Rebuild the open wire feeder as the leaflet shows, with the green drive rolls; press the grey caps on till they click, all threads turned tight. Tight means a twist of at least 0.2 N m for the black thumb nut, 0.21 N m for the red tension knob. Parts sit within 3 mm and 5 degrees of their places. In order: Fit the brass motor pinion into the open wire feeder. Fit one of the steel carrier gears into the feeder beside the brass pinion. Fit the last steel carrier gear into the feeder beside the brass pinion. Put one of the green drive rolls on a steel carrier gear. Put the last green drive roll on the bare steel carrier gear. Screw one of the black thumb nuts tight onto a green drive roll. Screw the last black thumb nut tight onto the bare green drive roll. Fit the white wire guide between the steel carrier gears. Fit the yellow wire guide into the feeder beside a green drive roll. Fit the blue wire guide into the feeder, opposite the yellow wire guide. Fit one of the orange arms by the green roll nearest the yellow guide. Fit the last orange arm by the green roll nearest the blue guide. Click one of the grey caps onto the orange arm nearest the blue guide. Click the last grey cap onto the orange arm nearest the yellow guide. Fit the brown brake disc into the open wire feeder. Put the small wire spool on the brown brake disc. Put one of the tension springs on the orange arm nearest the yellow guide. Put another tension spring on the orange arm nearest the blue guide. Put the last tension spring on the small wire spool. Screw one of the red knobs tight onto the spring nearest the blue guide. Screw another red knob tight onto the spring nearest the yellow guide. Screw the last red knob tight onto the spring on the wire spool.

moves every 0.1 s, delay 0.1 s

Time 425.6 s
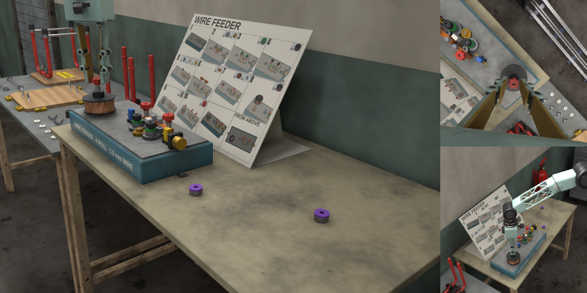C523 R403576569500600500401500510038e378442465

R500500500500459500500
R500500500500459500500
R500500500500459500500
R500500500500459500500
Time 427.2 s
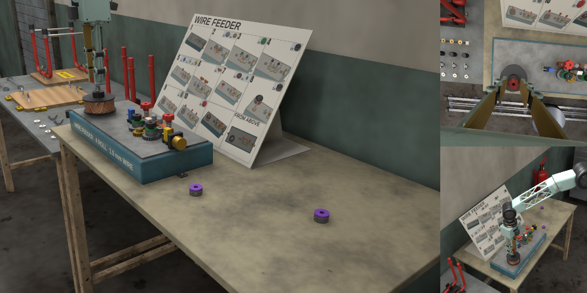C523 R403576569500600500570500428038e378442465

R500500500500465500462
hold
R500500500500504500500
R500501500500524500500
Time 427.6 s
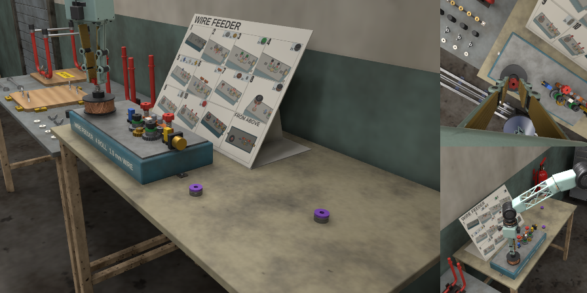C523 R403576569500600500587500450029e378442465

R500501500500536500500
R500501500500541500500
R500501500500542500500
R500501500500542500500
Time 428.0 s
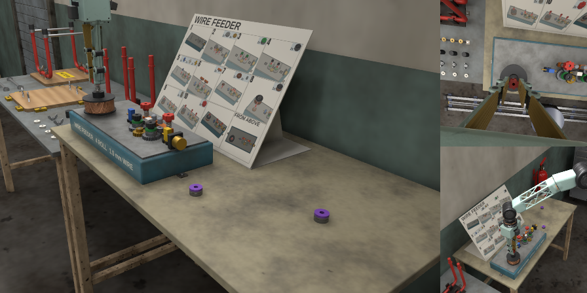C523 R403576569500600500546500411028e378442465

R500501500500541500500
R500501500500541500500
R500500500500541500500
R500500500500541500500
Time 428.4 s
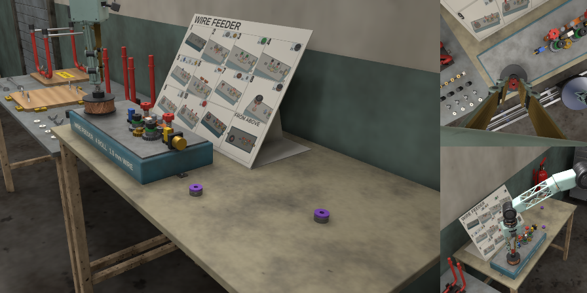C523 R403576569500600500487500401028e378442465

R500500500500541500500
R500501500500541500500
R500501500500542500500
R500501500500542500500
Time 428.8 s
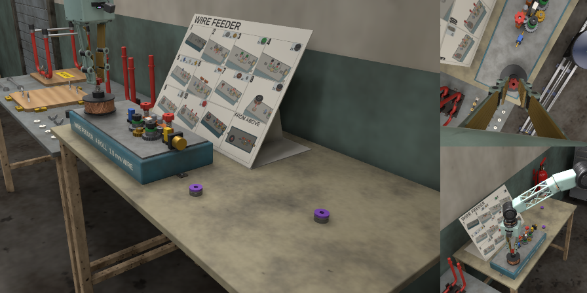C523 R403576569500600500432500426028e378442464

R500501501500541500500
R500501501500541500500
R500501501500541500500
R500501501500541500500
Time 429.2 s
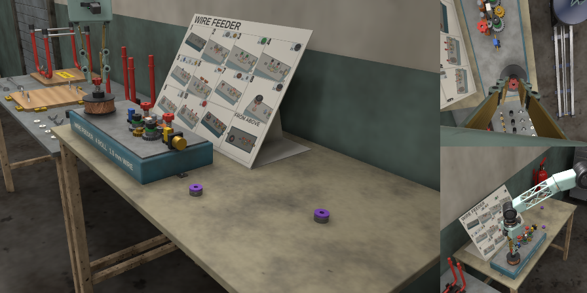C523 R403576569500600500402500479028e378442464

R500500501500541500500
R500500501500541500500
R501500501500541500500
R501500501500541500500
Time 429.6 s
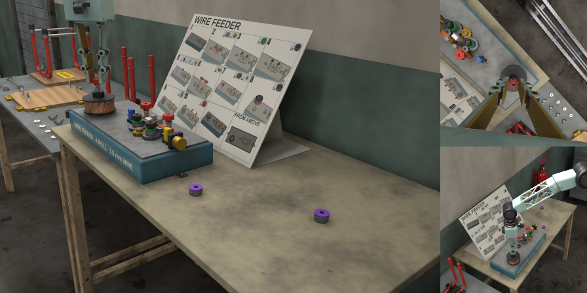C523 R403576569500600500408500538028e378442464

R501500501500541500500
R500500501500541500500
R500500501500541500500
R501500500500542500500
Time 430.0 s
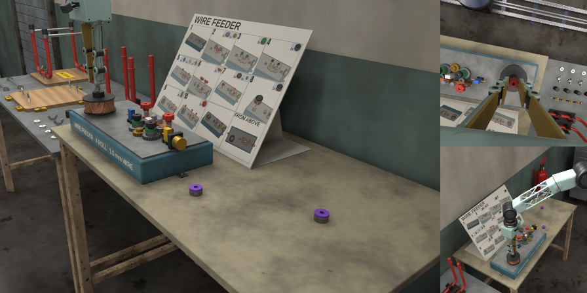C523 R403576569500600500446500584028e378442465

R501501500500541500500
R501501500499541500500
R501501500499541500500
R501501500500542500500
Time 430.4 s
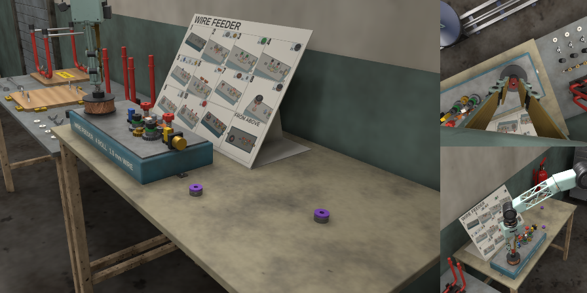C523 R403576569500600500504500600028e378442465

R501500500500541500500
R501500500500541500500
R501500500500541500500
R501500500500541500500
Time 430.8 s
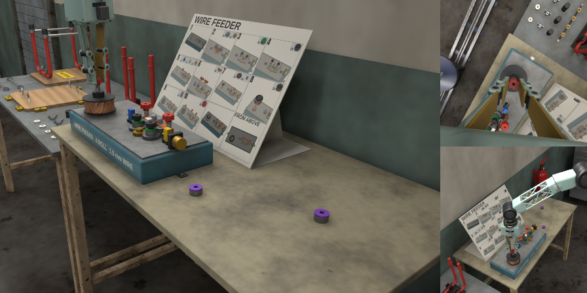C523 R403576569500600500561500579028e378442465

R501500500499541500500
R501500500499542500500
R501500500500541500500
R501500500501541500500
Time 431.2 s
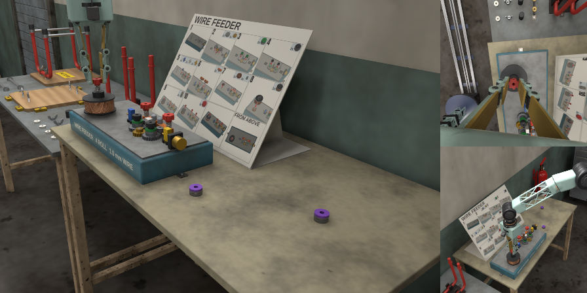C523 R403576569500600500597500523028e378443465

R501500500500534500500
R501500500500518500500
hold
hold
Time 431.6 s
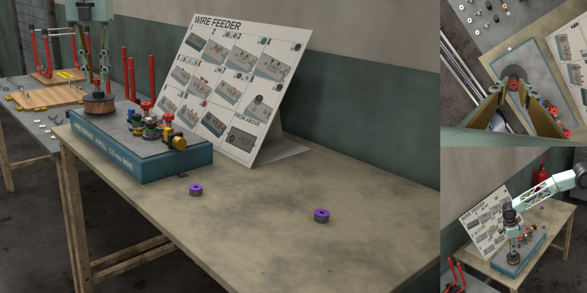C523 R403576569500600500600500499028e378442465

R500500500500497500510
R500500500500491500500
R500500500500478500500
R501500500500466500500
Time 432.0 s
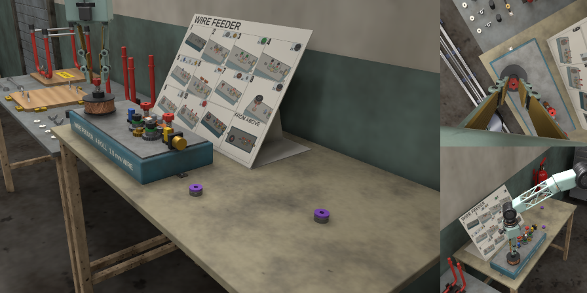C523 R403576569500600500599500514039e378442465

R500500500500460500500
R500500500500458500500
R500500500500458500500
R500500500500459500500
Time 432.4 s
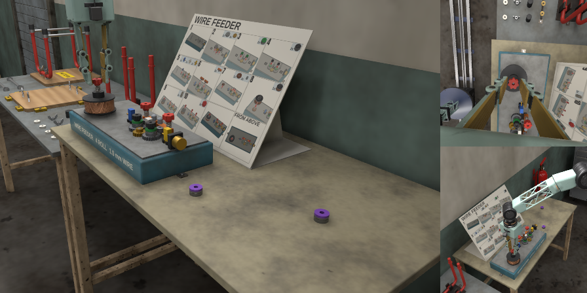C523 R403576569500600500573500568039e378442465

R500500500500459500500
R500500500500459500500
R500500500500459500500
R500500500500459500500
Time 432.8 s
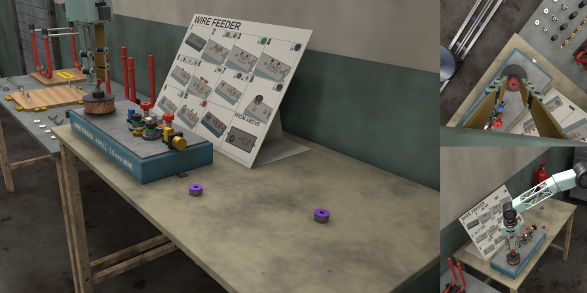C523 R403576569500600500514500599039e378442465

R500500500500459500500
R500500500500459500500
R500500500500459500500
R500500500500459500500
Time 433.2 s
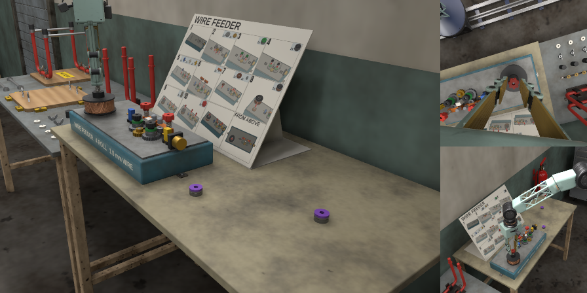C523 R403576569500600500461500592039e378442465

R500500500500459500500
R500500500500459500500
R500500500500459500500
R500500500500459500500
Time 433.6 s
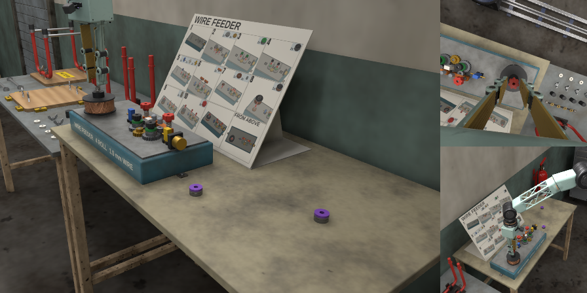C523 R403576569500600500415500553039e378442465

R500500500500459500500
R500500500500459500500
R500500500500459499500
R500500500500459499500
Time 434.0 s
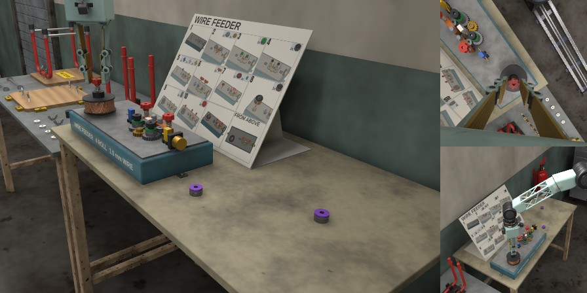C523 R403576569500600500400500495039e378442465

R499500500500459500500
R500500500500459500500
R500500500500459500500
R500500500500459500500
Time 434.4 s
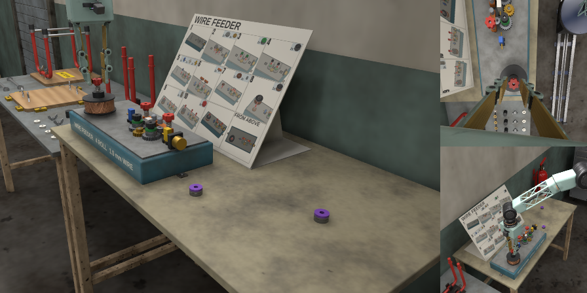C523 R403576569500600500426500433039e378442465

R500500500500459500500
R500500500500459500500
R500500500500459500500
R500500500500459500500
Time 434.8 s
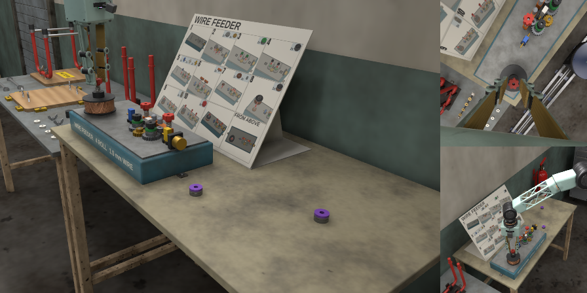C523 R403576569500600500471500404039e378442465

R500500500500459500500
R500500500500459500500
R500500500500459500500
R500500500500459500500
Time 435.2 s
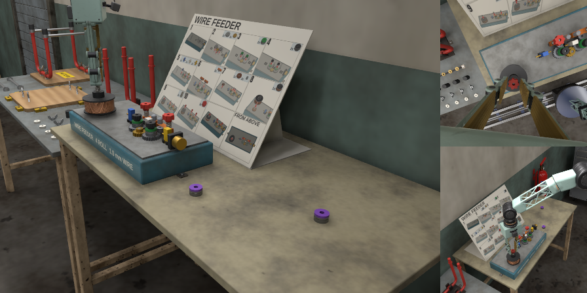C523 R403576569500600500538500408039e378442465

R500500500500459500500
R500500500500459500500
R500500500500459500500
R500500500500465500462
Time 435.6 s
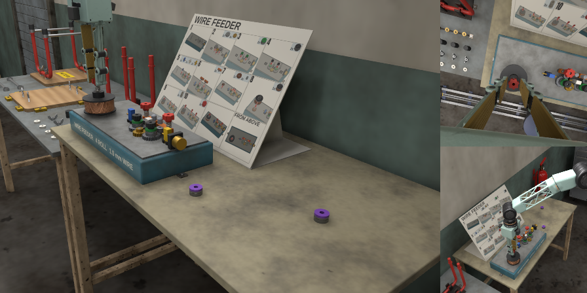C523 R403576569500600500584500445039e378442465

hold
R500500500500503500500
R500499500500524500500
R500500500500536500500
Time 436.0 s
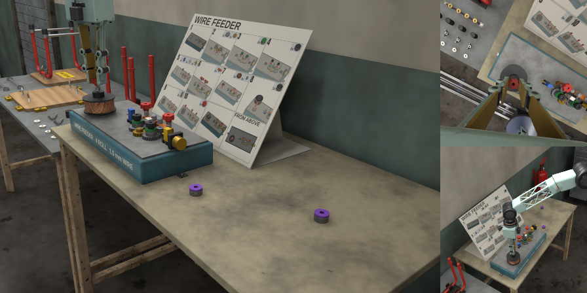C523 R403576569500600500581500441029e378442465

R500500500500541500500
R500500500500542500500
R500500500500542500500
R500500500500542500500
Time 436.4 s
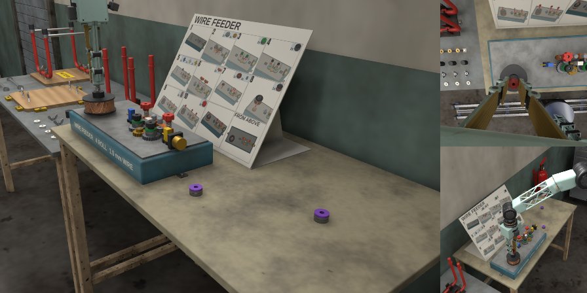C523 R403576569500600500532500405028e378442465

R500500500500541500500
R500500500500541500500
R500499500500542500500
R500499500500542500500
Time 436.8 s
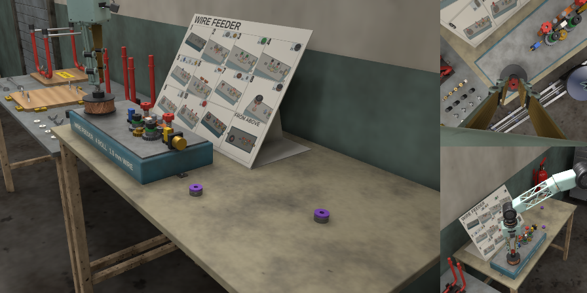C523 R403576569500600500471500404028e378442465

R500499500500541500500
R500499500500541500500
R500499500500541500500
R500499500500541500500
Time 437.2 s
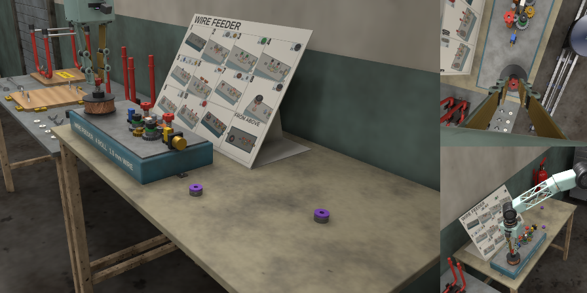C523 R403576569500600500421500438028e378442465

R500499500500542500500
R500499500500542500500
R500499500500541500500
R500499500500541500500
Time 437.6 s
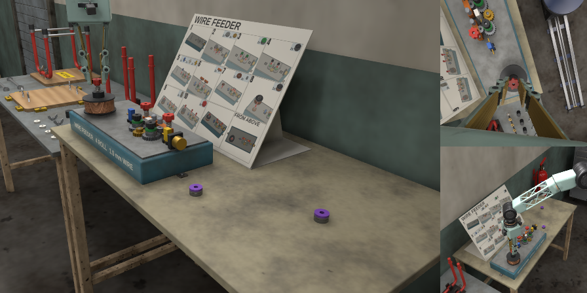C523 R403576569500600500400500495028e378442465

R500499500500542500500
R501499500500542500500
R500499500500541500500
R500499500500541500500
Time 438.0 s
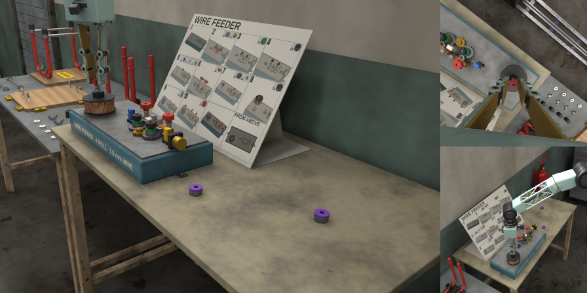C523 R403576569500600500415500553028e378442465

R500499500500542500500
R500499500500542500500
R500499500500542500500
R500499500500542500500
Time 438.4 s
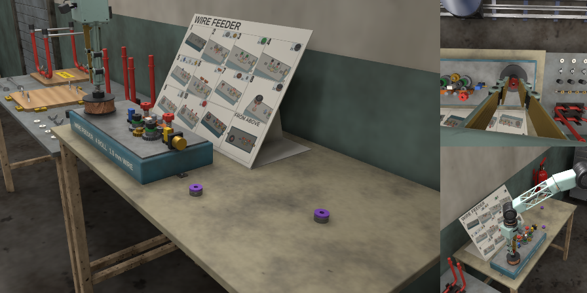C523 R403576569500600500461500592028e378442465

R501499500499542500500
R501499500499542500500
R500499500500543500500
R500499500500543500500
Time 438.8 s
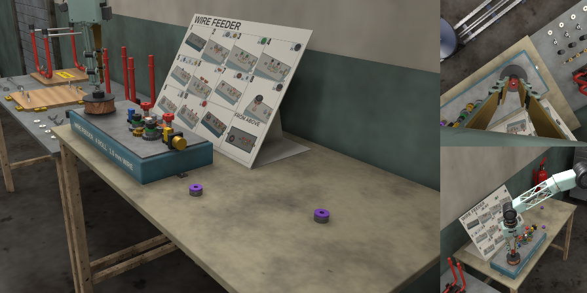C523 R403576569500600500521500598028e378442465

R500499500499543500500
R501499500500543500500
R500499500500543500500
R500500500501543500500
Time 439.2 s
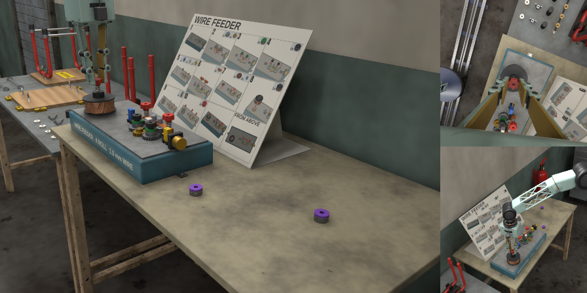C523 R403576569500600500574500568029e378442465

R500500501500539500500
R500500501500524500500
R500500500500510500500
hold
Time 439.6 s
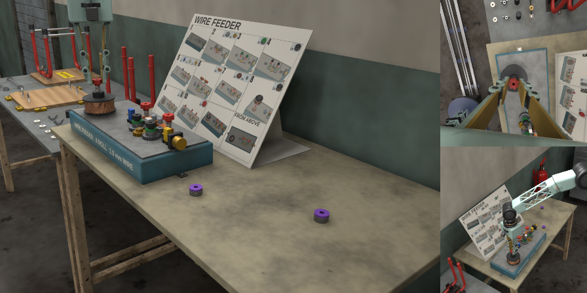C523 R403576569500600500592500538028e378443465

hold
hold
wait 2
R500500500500518500500
R500500500500535500500
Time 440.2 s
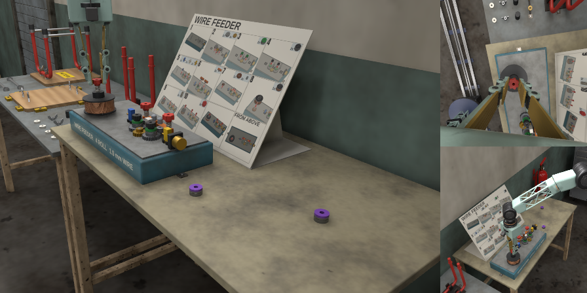C523 R403576569500600500595500530029e378442465

R500500500500531500500
R501500500500514500500
hold
hold
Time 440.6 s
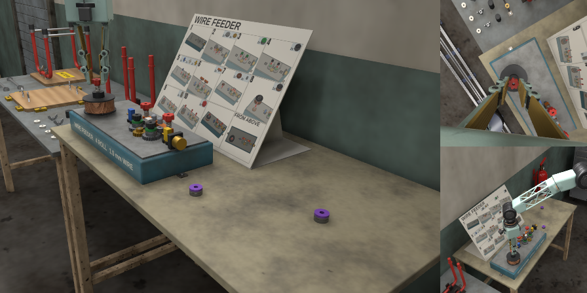C523 R403576569500600500600500503028e378442465

hold
R500500500500500500514
hold
hold
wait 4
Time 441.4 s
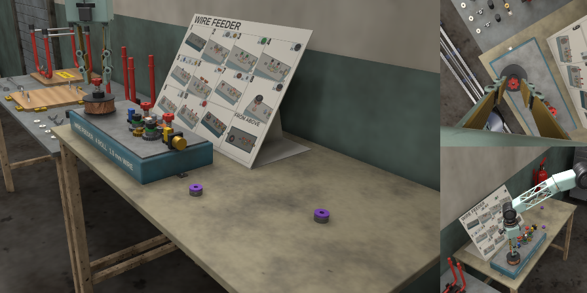C523 R403576569500600500600500503043e378442465

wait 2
R500499501
R500497500
R500492500
R500484500
R500471500
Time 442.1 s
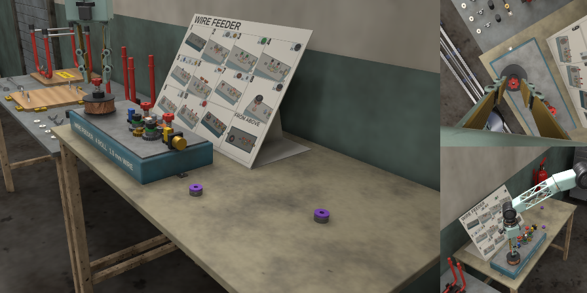C523 R403574569500600500600500503043e378441464

R500461500500500500540
R500455500500500500540
R500457500499500500540
R500463499499500500540
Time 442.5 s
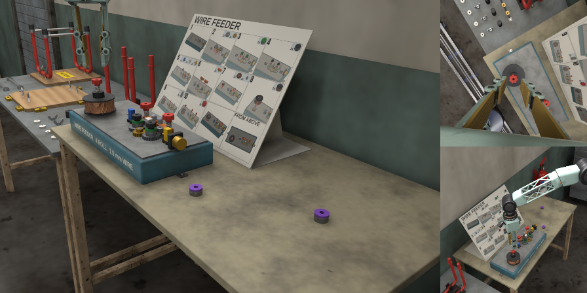C523 R403555569500600501600500503056e377434459

R500473500499500500535
R500482500
R500490500
hold
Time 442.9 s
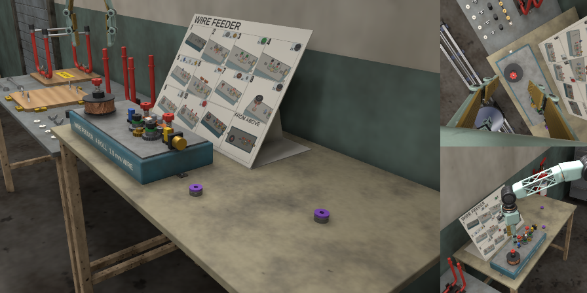C523 R403547569500600500600500503091e376432458

hold
R500501500
hold
hold
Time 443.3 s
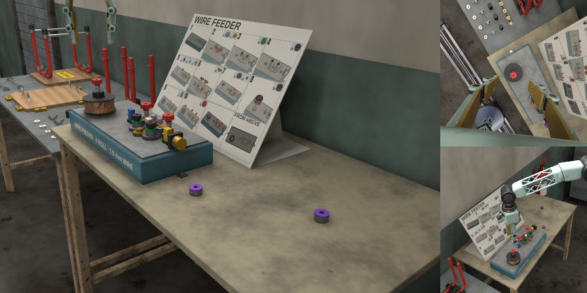C523 R403546569500600500600500503091e376433458

hold
hold
hold
hold
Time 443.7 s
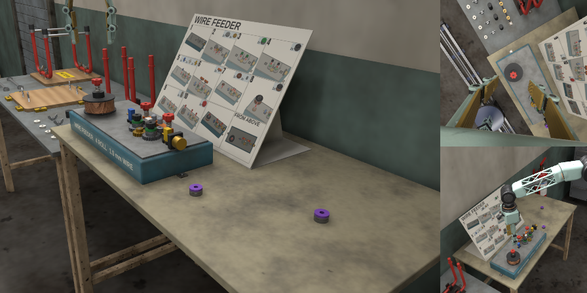C523 R403546569500600500600500503091e376433458

hold
hold
hold
hold
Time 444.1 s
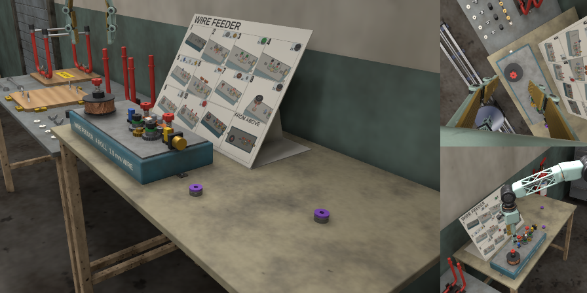C523 R403546569500600500600500503091e376433458

done
